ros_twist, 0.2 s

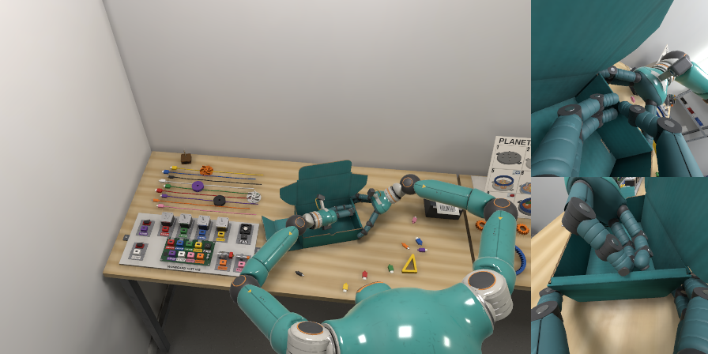R 540 -113 42, 6 79 -60, 99 -10 -3, 126, tips 0 -80 142, 12 82 141, -12 77 144. L 551 -104 78, 19 -95 -24, -64 -30 70, 0, tips 0 7 142, 12 -9 144, -12 -10 143. Base. Camera -320 407 1406, 63 -15 -76, -26 -96 -3

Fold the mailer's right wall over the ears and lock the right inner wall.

right_twist: {linear: {x: 0.000, y: 0.000, z: 0.000}, angular: {x: 0.00, y: 0.00, z: 0.00}}
right_gripper: {position: 0.126}
right_thumb: {thumb_x: 0.000, thumb_y: 0.000, thumb_z: 0.000}
right_index: {index_x: 0.000, index_y: 0.000, index_z: 0.000}
right_middle: {middle_x: 0.000, middle_y: 0.000, middle_z: 0.000}
left_twist: {linear: {x: -0.001, y: 0.000, z: -0.005}, angular: {x: 0.00, y: 0.00, z: 0.00}}
left_gripper: {position: 0.012}
left_thumb: {thumb_x: 0.000, thumb_y: 0.025, thumb_z: 0.008}
left_index: {index_x: 0.000, index_y: -0.013, index_z: 0.004}
left_middle: {middle_x: 0.000, middle_y: 0.000, middle_z: 0.000}
cmd_vel: {linear: {x: 0.000, y: 0.000}, angular: {z: 0.00}}
